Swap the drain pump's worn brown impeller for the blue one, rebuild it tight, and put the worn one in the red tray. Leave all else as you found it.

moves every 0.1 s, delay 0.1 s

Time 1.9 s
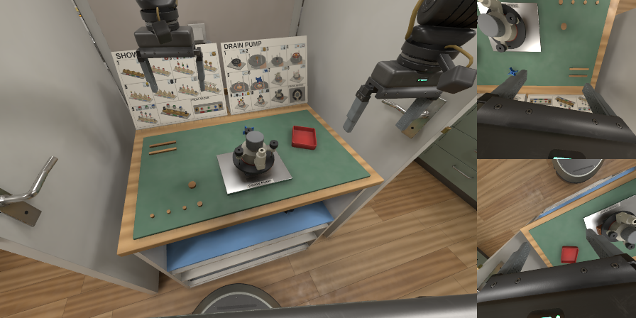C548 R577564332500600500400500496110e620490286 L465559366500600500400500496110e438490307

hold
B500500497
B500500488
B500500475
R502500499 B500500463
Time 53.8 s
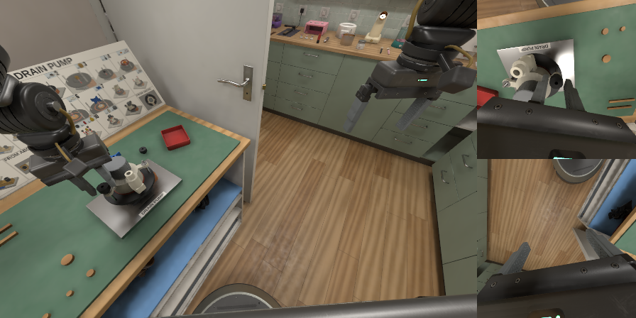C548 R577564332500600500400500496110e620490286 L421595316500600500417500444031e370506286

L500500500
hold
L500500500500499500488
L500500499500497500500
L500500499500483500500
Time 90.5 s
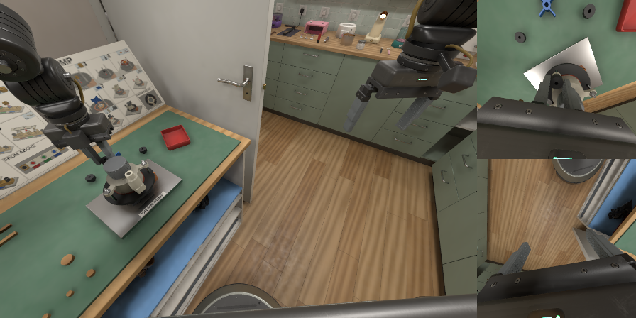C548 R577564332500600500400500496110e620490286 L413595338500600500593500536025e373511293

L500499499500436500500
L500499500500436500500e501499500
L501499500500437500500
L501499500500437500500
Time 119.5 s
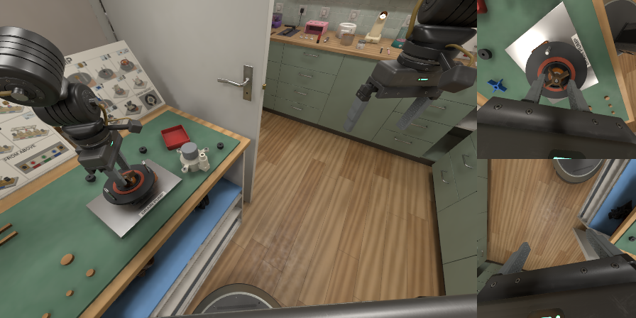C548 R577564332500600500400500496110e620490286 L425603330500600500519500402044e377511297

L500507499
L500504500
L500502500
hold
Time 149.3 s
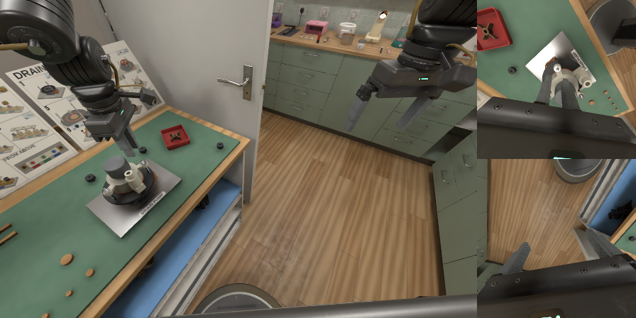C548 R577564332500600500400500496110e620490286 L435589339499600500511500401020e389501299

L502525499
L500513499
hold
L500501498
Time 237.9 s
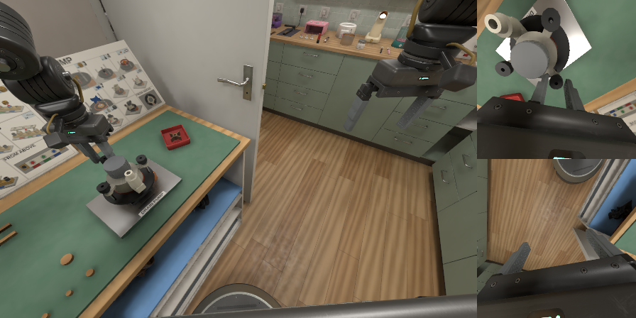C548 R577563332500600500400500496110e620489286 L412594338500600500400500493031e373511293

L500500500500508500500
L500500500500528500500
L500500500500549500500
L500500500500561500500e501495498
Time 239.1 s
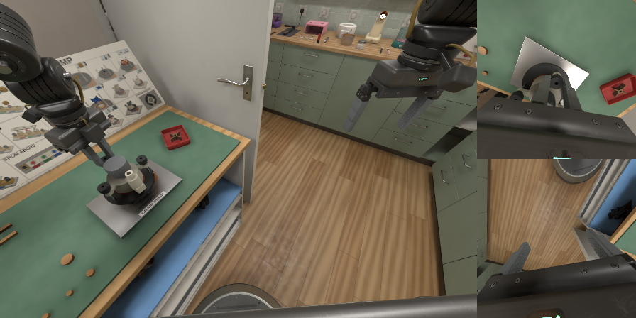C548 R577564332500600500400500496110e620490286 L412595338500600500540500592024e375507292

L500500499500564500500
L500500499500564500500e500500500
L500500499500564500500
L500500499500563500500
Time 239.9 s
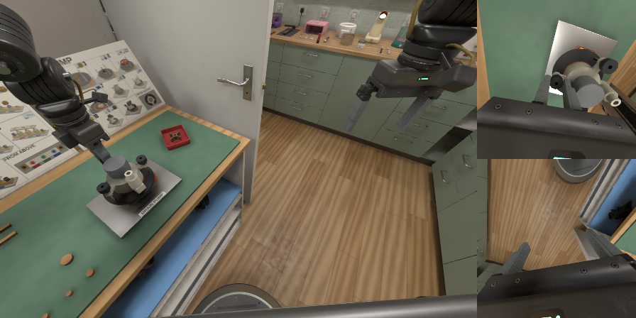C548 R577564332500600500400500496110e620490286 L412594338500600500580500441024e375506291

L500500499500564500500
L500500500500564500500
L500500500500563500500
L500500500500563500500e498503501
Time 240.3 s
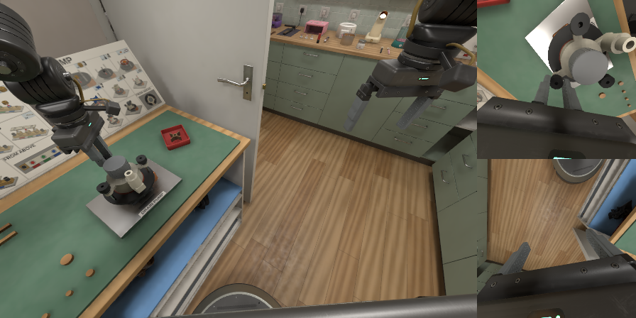C548 R577563332500600500400500496110e620489286 L413594338500600500503500400024e375506292

L500500500500560500500
L500500500500539500500
L500500500500515500500
hold
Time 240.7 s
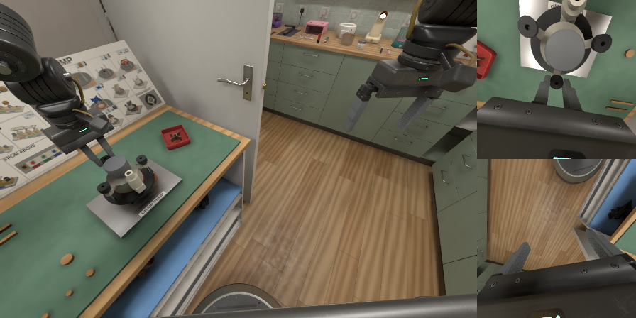C548 R577564332500600500400500496110e620490286 L413595338500600500440500420024e375507292

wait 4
L500500500500498500510
L500500500500492500507
L500500500500472500500
L500500500500451500500
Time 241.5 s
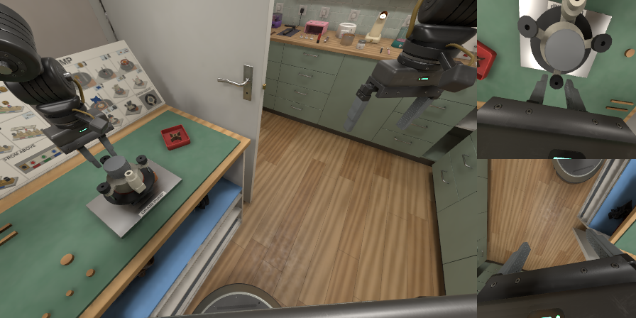C548 R577564332500600500400500496110e620490286 L413595338500600500443500418034e375507292

L500500500500439500500e497504500
L499499500500437500500
L500499500500437500500
L500500500500437500500e498504501
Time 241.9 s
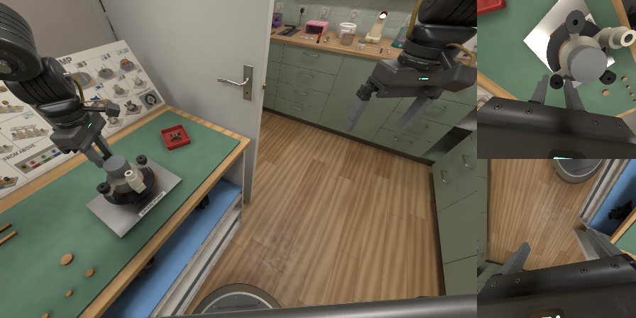C548 R577564332500600500400500496110e620489286 L412594338500600500517500402031e374509292

L500500500500437500500
L500500500501437500500
L500500500500437500500e498504501
L500500499500436500500e502497500
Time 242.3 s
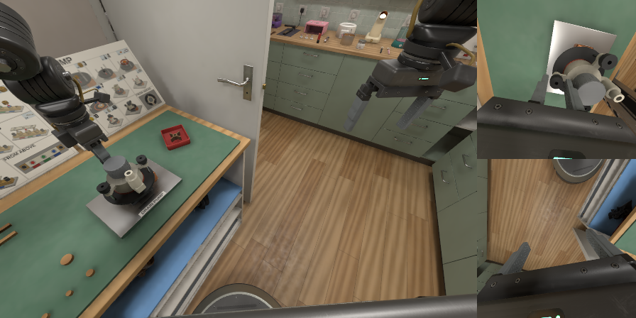C548 R577564332500600500400500496110e620489286 L413594338500600500588500452031e373511293

L500500500500437500500e504493499
L500500500500438500500
L501499500500437500500
L500500500500436500500e498504501
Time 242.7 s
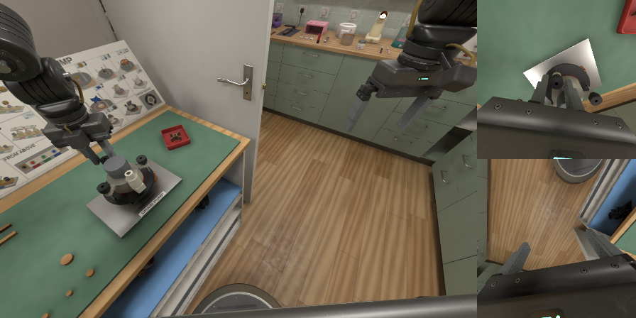C548 R577564332500600500400500496110e620490286 L412594338500600500592500538031e373510293

L499500500500437500500
L500500499500437500500e503495499
L501500499500437500500
L501499500500436500500e501498500
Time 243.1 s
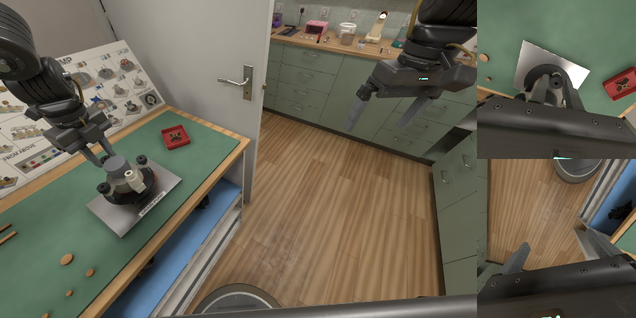C548 R577564332500600500400500496110e620489286 L412594338500600500527500596031e373511293

L500500500500437500500
L499500500500437500500e499503501
L499500500500437499500e501497499
L500499500500437499500e502494498
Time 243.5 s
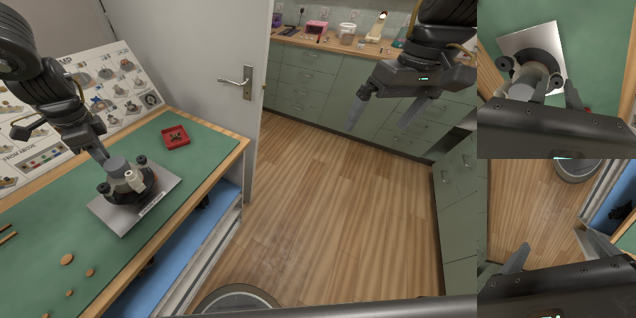C548 R577564332500600500400500496110e620490286 L412594338499600500442499581031e373511293

L501499499500437500500
L501500500500441500500e499503501
L500500500500461500500
hold
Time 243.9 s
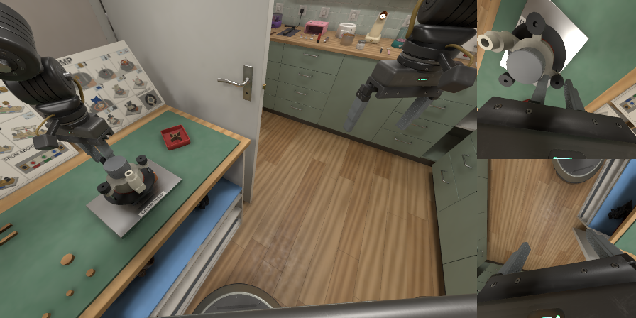C548 R577564332500600500400500496110e620490286 L413594338500600500400500507031e373511293

L500500499500497500500
L500500500
L500500500
L500500500500502500488
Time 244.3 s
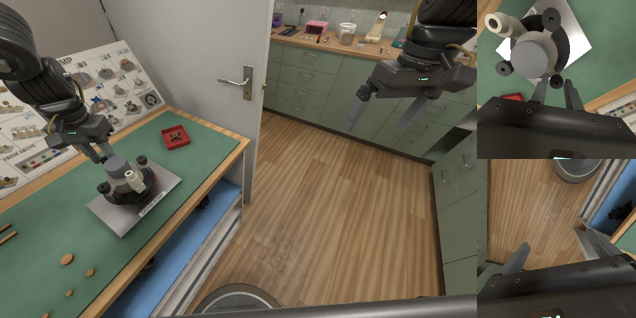C548 R577564332500600500400500496110e620490286 L413594338500600500400500492031e373511293

L500500500500504500500
L500500500500517500500
L500500500500539500500e502497499
L500500500500556500494
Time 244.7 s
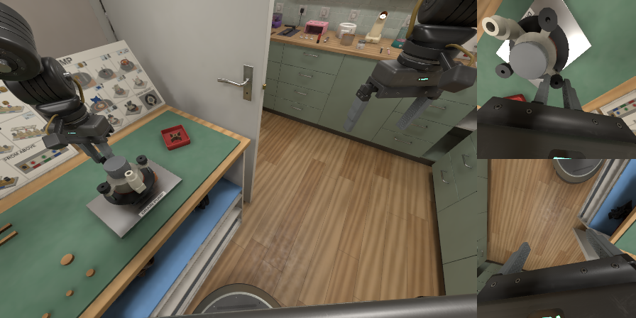C548 R577564332500600500400500496110e620490286 L413594338500600500400500502025e373511293

L500500500500562500500e502494498
L500500500500563500500
L500500500500564500500
L500500500500563500500e504495499
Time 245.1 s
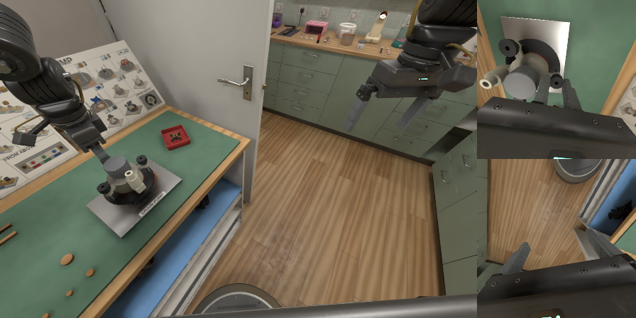C548 R577564332500600500400500496110e620490286 L412595338500600500435500576025e374509292

L500500500500563500500
L500500500500564500500
L500500500500564500500e504494499
L500500500500564500500
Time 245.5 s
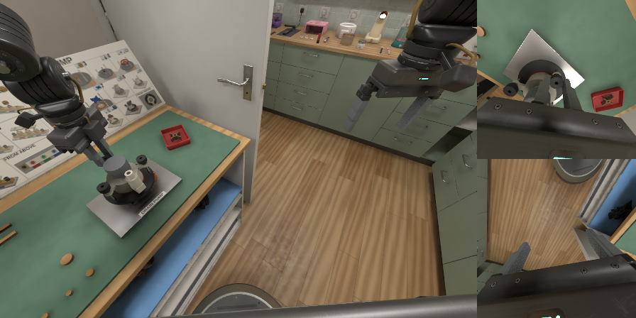C548 R577564332500600500400500496110e620489286 L412594338500600500518500598025e375507292

L500500500500563501500e499502501
L500500500500563501500
L500500500500564500500
L500500500500563500500
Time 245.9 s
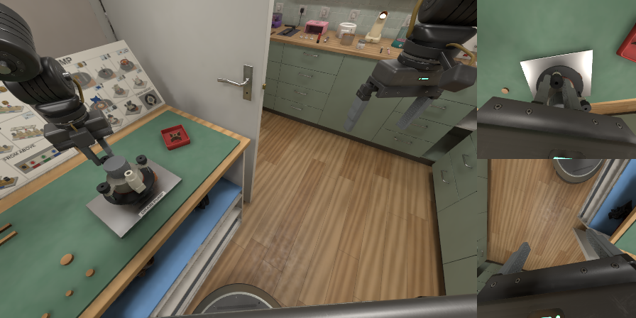C548 R577564332500600500400500496110e620489286 L412594338500600500588500547025e375507292

L500500500500564500500
L500500500500563500500
L500500500500563500500
L500500500500563500500
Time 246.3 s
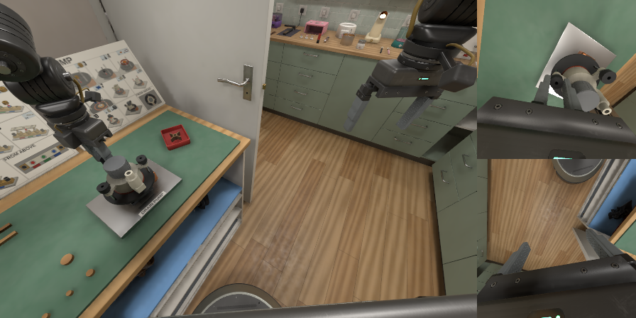C548 R577564332500600500400500496110e620489286 L412594338500600500592500460025e375506292

L500500500500563500500
L500500500500564500500e499502501
L500500500500563500500
L500500500500563500500
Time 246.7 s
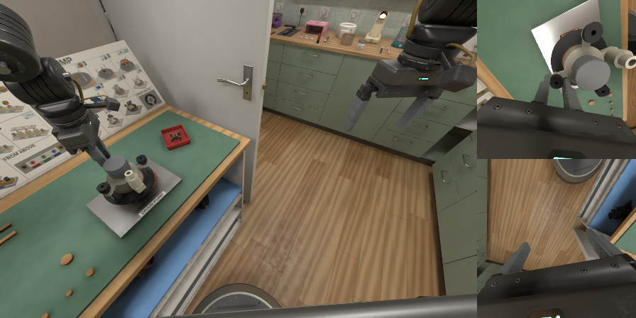C548 R577564332500600500400500496110e620490286 L412594338500600500525500403025e375506292

L500500500500564500500
L500500500500550500500
L500500500500526500500
hold
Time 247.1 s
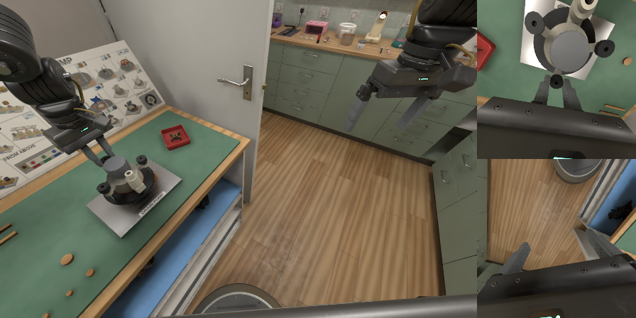C548 R577564332500600500400500496110e620490286 L412595338500600500445500416025e376506292

hold
hold
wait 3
L500500500500498500510
L500500500500493500506
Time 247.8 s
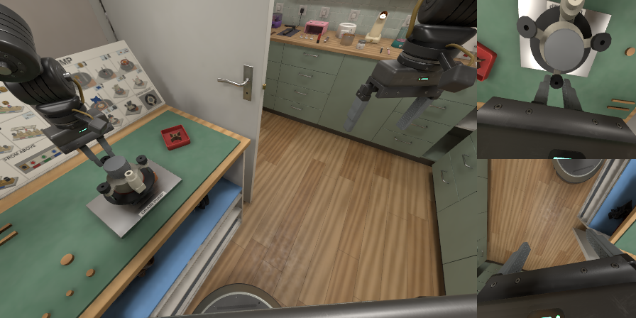C548 R577564332500600500400500496110e620490286 L412595338500600500440500420025e376506292

L500500500500472500500
L500500500500451500500
L500500500500439500500
L500500500500437500500e498504501
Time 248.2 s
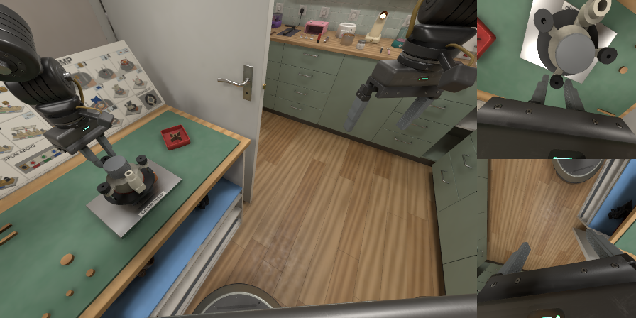C548 R577564332500600500400500496110e620490286 L412595338500600500473500404031e375507292

L500500500500437500500
L500500499500437500500
L500500499500436500500e497505501
L500500500500437500500
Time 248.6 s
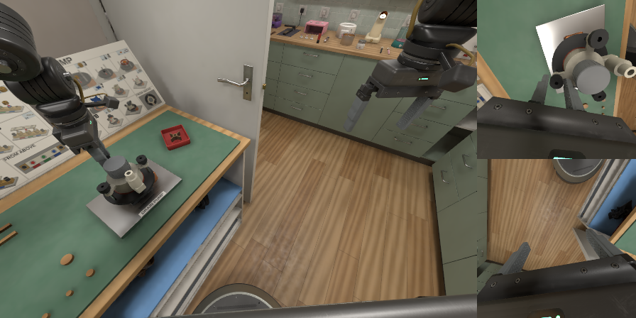C548 R577564332500600500400500496110e620490286 L413594338500600500558500419031e374509292

L500500500500437500500
L500500500500436500500e499504501
L500500500500436500500
L500499500500437500500e503495499
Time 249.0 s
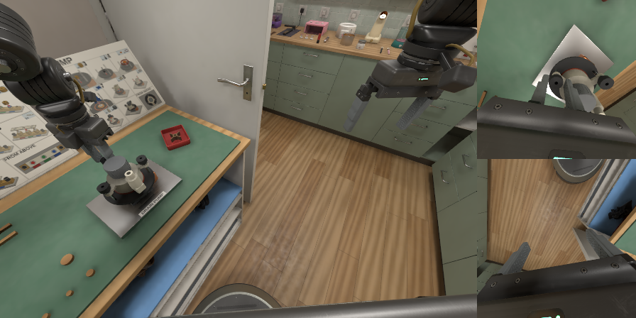C548 R577564332500600500400500496110e620490286 L412595338500600500600500495031e373511293

L500500500500437500500e503494499
L500499500500436500500
L500500500500437500500
L500500500500437500500e499503501
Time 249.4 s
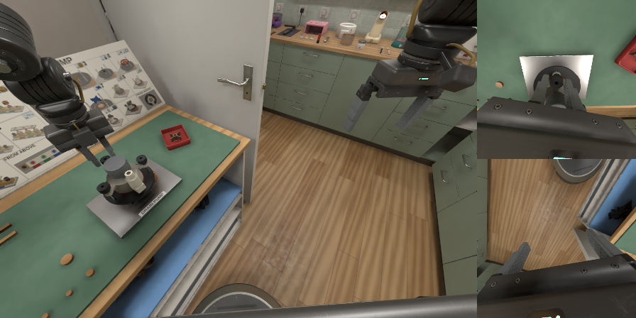C548 R577564332500600500400500496110e620489286 L412594338500600500566500575031e373510293

L500500500500437500500e501498500
L500499500500437500500e503493498
L500500499500436500500
L500500499500437500500e499501500
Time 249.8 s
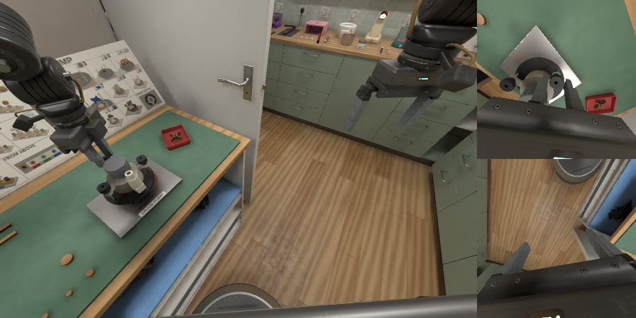C548 R577564332500600500400500496110e620490286 L413594338500600500483500598031e373510293

L500500500500437500500
L500500500500437500500
L500500500500436499500e502497499
L500500500500441499500
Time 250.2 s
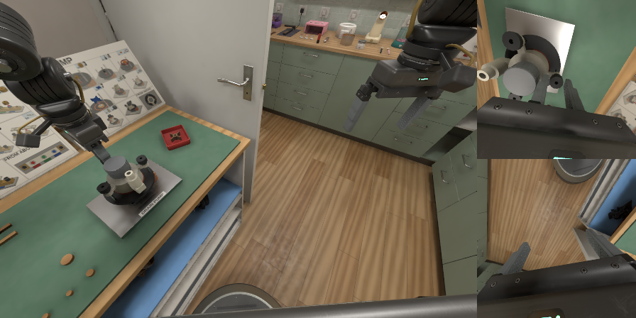C548 R577564332500600500400500496110e620490286 L413595338499600500412499548031e373512293

L500499500500461500500e502495498
L500500500500484500500
L500500500
hold
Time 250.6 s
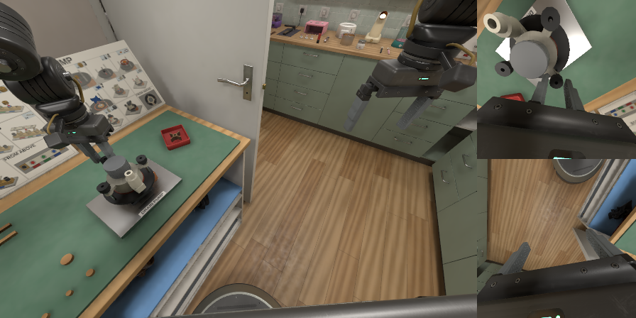C548 R577563332500600500400500496110e620489286 L412594338500600500400500493031e374510293

hold
L500499500500502500488
L500499500500508500500
L500500500500528500500
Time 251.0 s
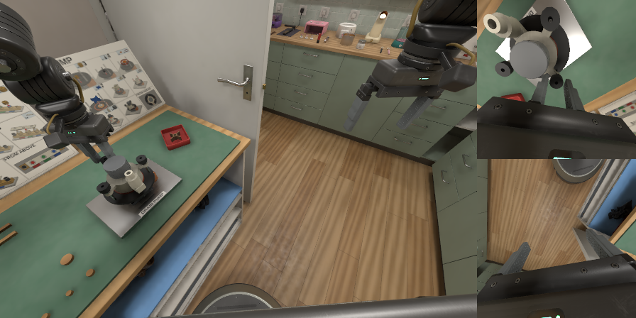C548 R577563332500600500400500496110e620489286 L412594338500600500400500495031e373510293

L500500500500549500500
L500500500500561500500e503494499
L500500500500563500500
L500500500500564500500
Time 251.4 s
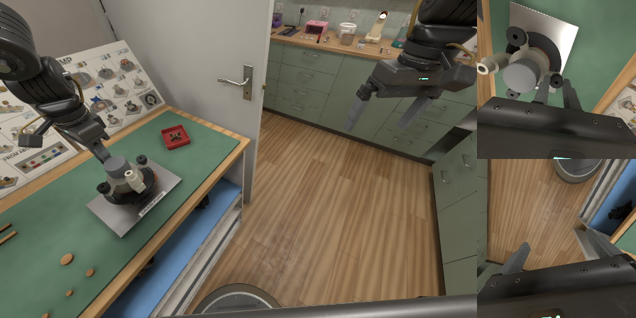C548 R577564332500600500400500496110e620490286 L413594338500600500419500559025e374509292

L500500500500563500500e503494498
L500500500500563500500
L500500500500564500500
L500501500500563500500
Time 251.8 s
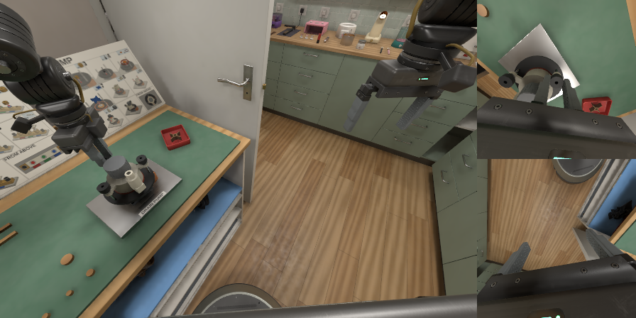C548 R577564332500600500400500496110e620490286 L412594338500600500496500600025e375507292

L500501500500563500500e499502501
L500500500500563500500
L500500500500563500500
L500500500500564500500
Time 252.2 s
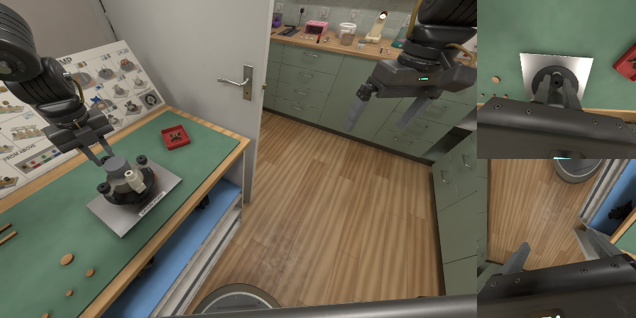C548 R577564332500600500400500496110e620490286 L413594338500600500576500566025e375507292

L500500500500564500500
L500500500500564500500e499502500
L500500500500563500500
L500500500500563500500
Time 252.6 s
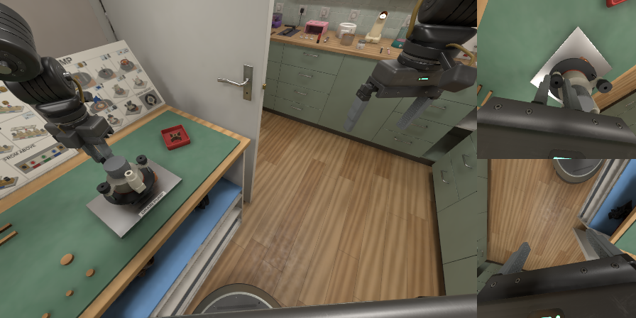C548 R577564332500600500400500496110e620489286 L412594338500600500598500481025e375506292

L500500500500563500500
L500500500500563500500
L500500500500564500500e498502500
L500500500500563500500
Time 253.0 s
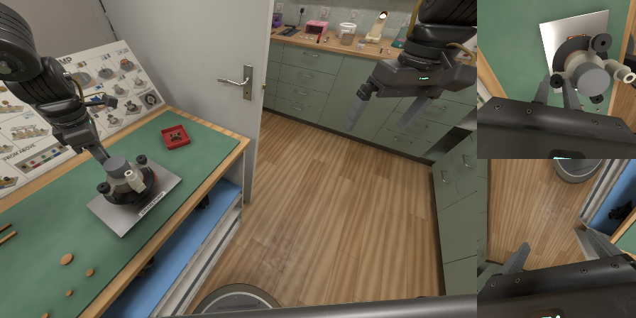C548 R577563332500600500400500496110e620489286 L412594338500600500546500411025e376506292

L500500500500563500500
L500500500500564500500e503495499
L500501500500559500500
L500500500500538500500
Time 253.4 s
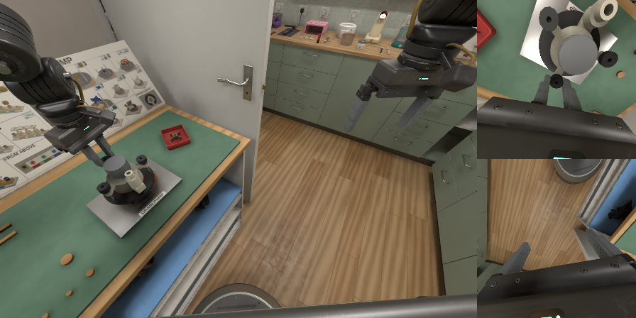C548 R577564332500600500400500496110e620490286 L412594338500600500460500408025e376506292

hold
L500500500500503500500
hold
hold
hold
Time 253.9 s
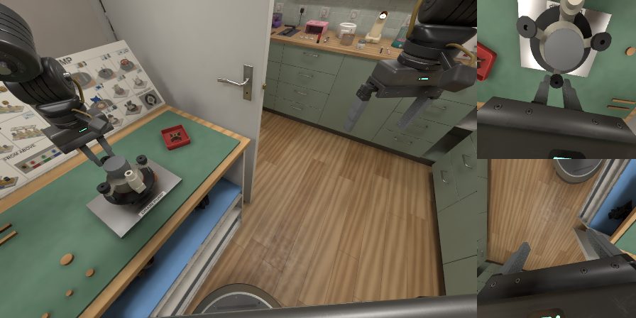C548 R577564332500600500400500496110e620490286 L412594338500600500440500420025e376505291

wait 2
L500500500500498500510
L500500500500492500506
L500500500500472500500
L500500500500451500500e498502500
L500500500500439500500
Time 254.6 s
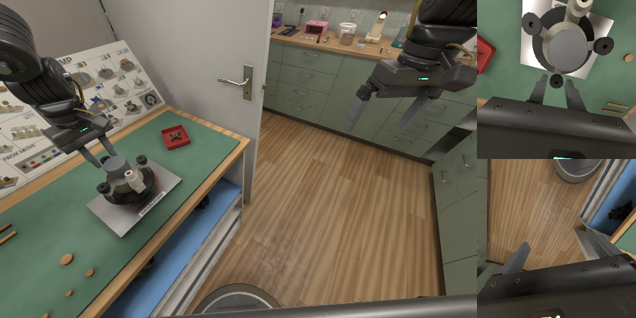C548 R577564332500600500400500496110e620490286 L412594338500600500454500411031e376506292

L500500499500437500500
L500500499500437500500e497505501
L500500500500437500500
L500500500500437500500
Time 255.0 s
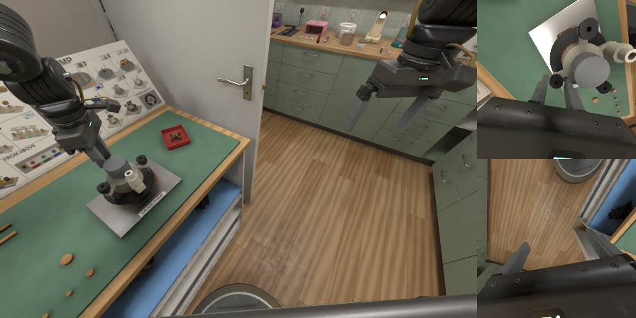C548 R577564332500600500400500496110e620490286 L412595338500600500539500408031e375508292

L500500500501437500500e498504500
L500500500501437500500
L500499500500437500500
L500500499500436500500e498504502
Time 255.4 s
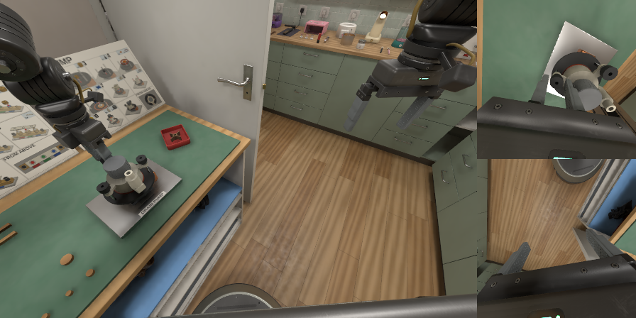C548 R577563332500600500400500496110e620489286 L412594338500600501596500472031e374509292

L500500500500437500500
L500500500500437500500e499502501
L500500500500437500500e503495499
L501500500500437500500
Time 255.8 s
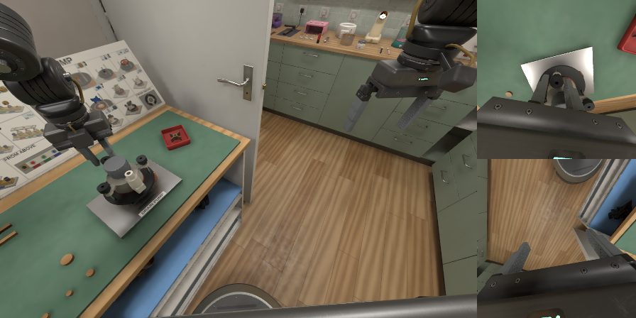C548 R577564332500600500400500496110e620490286 L412595338500600500581500559031e373511293

L501499499500437500500e500500500
L500500500500437500500
L499500500500436500500e498503500
L500500500500436500500e501497499
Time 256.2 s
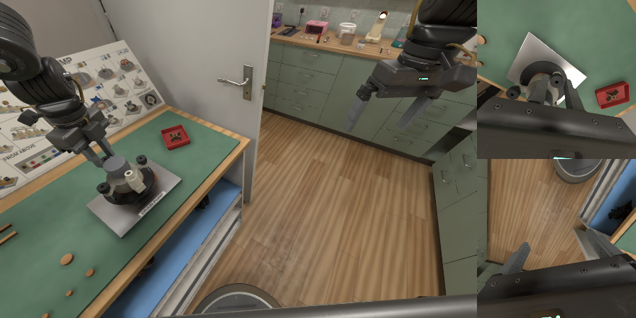C548 R577564332500600500400500496110e620490286 L413594338500600500506500600031e373511293

L500499500500436500500e503493498
L501499500500436500500
L501500500500437500500e498503500
L500500500500438500500
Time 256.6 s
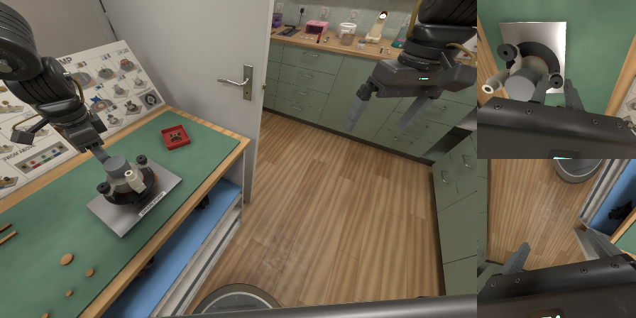C548 R577564332500600500400500496110e620489286 L412594338500600500424500566031e373510293

L499500500500441500500e497503500
L500500500501462500500
L500500499500484500500
L500500499
